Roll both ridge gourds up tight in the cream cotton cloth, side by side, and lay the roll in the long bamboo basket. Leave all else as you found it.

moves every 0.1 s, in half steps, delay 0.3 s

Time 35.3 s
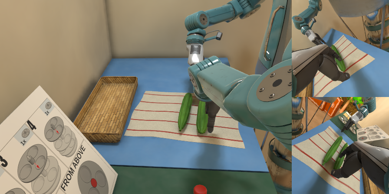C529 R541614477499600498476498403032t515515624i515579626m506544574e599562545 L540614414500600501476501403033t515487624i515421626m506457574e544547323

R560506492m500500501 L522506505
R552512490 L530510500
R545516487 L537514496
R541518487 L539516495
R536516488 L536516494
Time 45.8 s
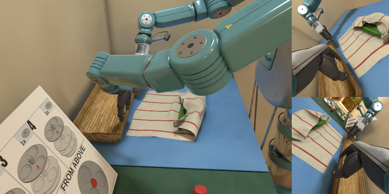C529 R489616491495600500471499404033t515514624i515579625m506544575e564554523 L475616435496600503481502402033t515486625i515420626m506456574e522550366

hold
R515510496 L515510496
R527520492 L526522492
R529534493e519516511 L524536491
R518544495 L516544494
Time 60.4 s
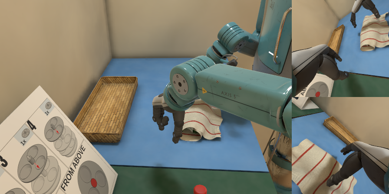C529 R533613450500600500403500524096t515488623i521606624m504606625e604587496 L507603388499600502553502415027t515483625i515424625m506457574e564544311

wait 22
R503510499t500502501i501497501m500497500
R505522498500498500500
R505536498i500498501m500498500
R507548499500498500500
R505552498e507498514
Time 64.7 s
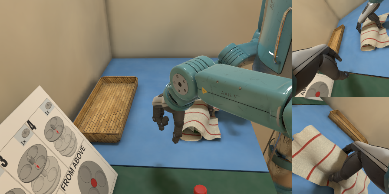C529 R535629450500600500403500523081t515499624i521596625m504595625e607587499 L507603388499600502553502415027t515483625i515424625m506457574e564544311

Rt500502501i500498501m500495500
Rm500495500
Rt500502500
Rt500501500i500499500m500495500
hold
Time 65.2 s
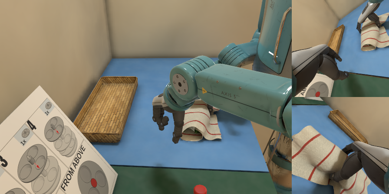C529 R535629450500600500403500523073t515502624i521591625m504589626e607587499 L507603388499600502553502415027t515483625i515424625m506457574e564544311

hold
Rm500495500
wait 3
Ri500501500
hold
Rt501510501i500495500m500497499
Rt501519500i500488500m500494499
Rt501527499i500484500m500491499
Rm500491499
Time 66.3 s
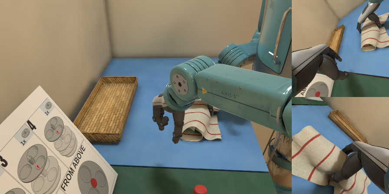C529 R535629450500600500403499523074t515501624i521591625m504588626e607587499 L507603388499600502553502415027t515483625i515424625m506457574e564544311

hold
hold
Rt502526499i499484500m500491499
hold
R500496500
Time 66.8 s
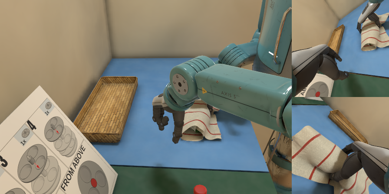C529 R535629450500600500403500523070t514503624i521590625m504587625e607587499 L507603388499600502553502415027t515483625i515424625m506457574e564544311

R500492500i500483500
R498480499
R494466499
R483446503500500504500
R472432505501500507500
R461424509502498510500
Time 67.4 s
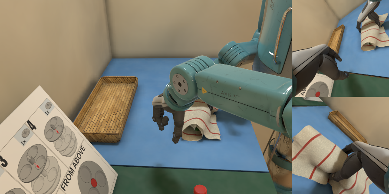C529 R535626450500600500403500523070t514503624i521590625m504586625e607587499 L507603388499600502553502415027t515483625i515424625m506457574e564544311

R449430510503498512500e454498501
R437446514503496517500
R425462517505494519500e447492520
R418474518504492521500e448488529
R415480519503492523500e452486529
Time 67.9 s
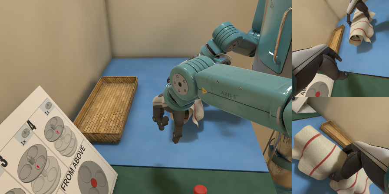C529 R524609452491600502403491521070t515503624i521590625m504586625e600587498 L507603388499600502553502415027t515483625i515424625m506457574e564544311

R418482518503492523500
R427484516504492521500
R449488512502494514500
R470492509500496509500
R488494503
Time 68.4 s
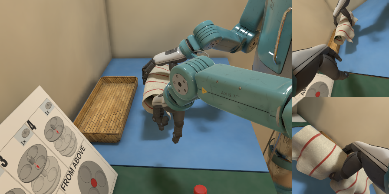C529 R502603457472596504405472514069t515504624i521590625m504586625e587584504 L507603388499600502553502415027t515483625i515424625m506457574e564544311

R497496501
R500498500
hold
hold
hold
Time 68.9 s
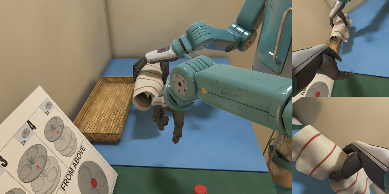C529 R496602458466594504407466511069t515504624i521590625m504586625e584582506 L507603388499600502553502415027t515483625i515424625m506457574e564544311

hold
hold
R486498502500500504500
R469498506500500509500
R442500512502500514500
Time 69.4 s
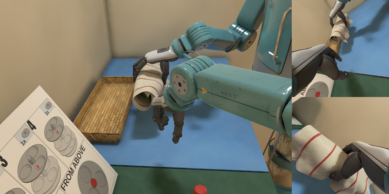C529 R496602458466594504407466511069t515504624i521590625m504586625e584582506 L507603388499600502553502415027t515483625i515424625m506457574e564544311

R418500516503498519500e464486502
R403500521503498523500e456484500
R401500522502500525500e455482493
R401500522501500527500e454482484
R401500522503500528500e453480477
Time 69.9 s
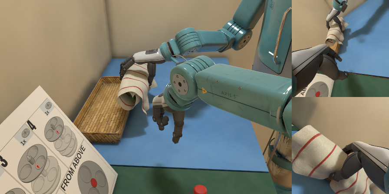C529 R481602461455589505411455510069t515504624i521590625m504586625e580581506 L507603388499600502553502415027t515483625i515424625m506457574e564544311

R406506520504500526500
R418514518502500525500
R445530511500498524500
R473544506502498521500
R500546500502500514500m500492499
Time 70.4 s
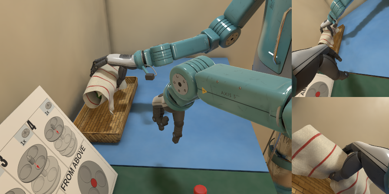C529 R454603467436576508424435509069t515504624i521590625m504586625e567576501 L507603388499600502553502415027t515483625i515424625m506457574e564544311

R517540497501500507500
R526534496500500500500
R529532498499500493500
R529526498498500486500
R524520500496500479500
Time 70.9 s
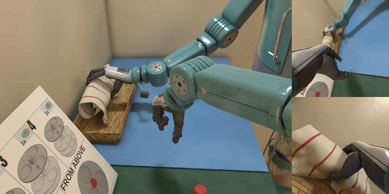C529 R451614468427567508433426507068t515504624i521589625m504586625e563574494 L507603388499600502553502415027t515483625i515424625m506457574e564544311

R515514500497502472500
R509510500497500468500
R505508498496500463500
R504508500496500463500
R503510497496498463500
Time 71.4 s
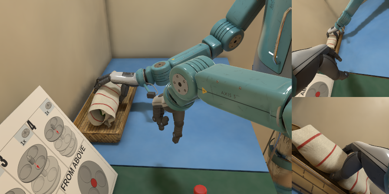C529 R457620467440580507421439509068t515504624i521589625m504586625e568577494 L507603388499600502553502415027t515483625i515424625m506457574e564544311

R501510498497498462500
R500510500495500461500
R499512497495500463500
R498512499496500463500
R498510499497500466500
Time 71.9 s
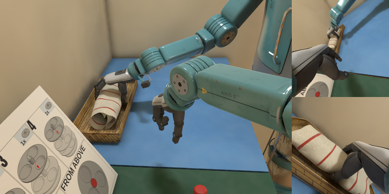C529 R459624467470595504405470510068t515504624i521589625m504586625e562573496 L507603388499600502553502415027t515483625i515424625m506457574e564544311

R498506499496500474500
R498504499497500483500
R500500500
hold
hold
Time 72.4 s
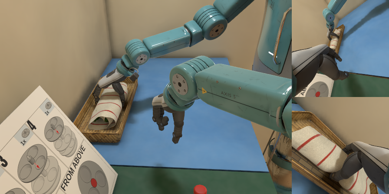C529 R460627467498600500401498511068t515505624i521590625m504586625e552564492 L507603388499600502553502415027t515483625i515424625m506457574e564544311

hold
R500500500t501522499i499485500m500493499
Rt501511501i499493501m500499500
Rt501498501i500502501m500507500
Rt501494500i500505500m500509500
Rt501493500i500504500m500509500
